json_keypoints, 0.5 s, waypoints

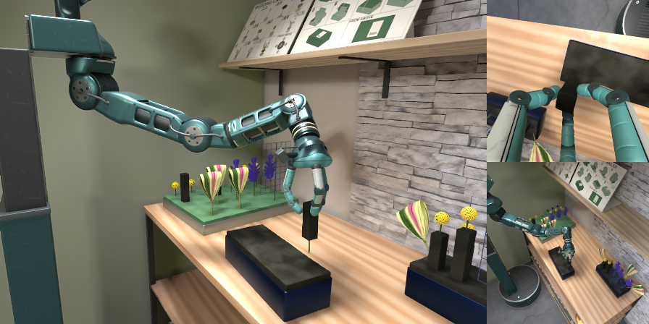R 431 -535 233, -7 -19 -98, 35 91 -20, 27, tips 0 -21 152, 22 12 152, -17 10 152. Base. Camera -81 -1057 489, 52 83 -21, 85 -53 1
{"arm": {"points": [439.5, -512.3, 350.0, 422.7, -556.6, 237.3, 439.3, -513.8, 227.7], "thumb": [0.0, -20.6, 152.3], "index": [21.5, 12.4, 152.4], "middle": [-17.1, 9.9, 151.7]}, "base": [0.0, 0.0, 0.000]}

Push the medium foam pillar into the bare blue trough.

{"arm": {"points": [441.5, -511.4, 314.0, 427.1, -549.8, 200.1, 438.2, -520.4, 193.3], "thumb": [0.0, -9.6, 147.9], "index": [6.6, 2.5, 144.5], "middle": [-5.1, 4.9, 145.7]}}
